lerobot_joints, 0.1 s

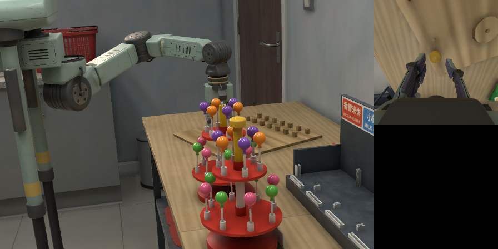R joints -50 104 87 109 75 88 35, 690 -51 84, 0 0 -100, 100 -8 0, 46. Torso joints 621. Base. Camera 358 -1520 544, 14 95 -28, 98 -17 -6
{"j1.pos": -49.7, "j2.pos": 104.5, "j3.pos": 86.6, "j4.pos": 109.1, "j5.pos": 75.2, "j6.pos": 88.4, "j7.pos": 34.9, "grip.pos": 39, "t1.pos": 620.7, "forward.pos": 0.0, "left.pos": 0.0, "turn_left.pos": 0.0}

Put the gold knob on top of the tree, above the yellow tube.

{"j1.pos": -49.7, "j2.pos": 103.2, "j3.pos": 88.4, "j4.pos": 109.9, "j5.pos": 77.0, "j6.pos": 87.0, "j7.pos": 34.4, "grip.pos": 39, "t1.pos": 620.6, "forward.pos": 0.0, "left.pos": -0.1, "turn_left.pos": 0.0}
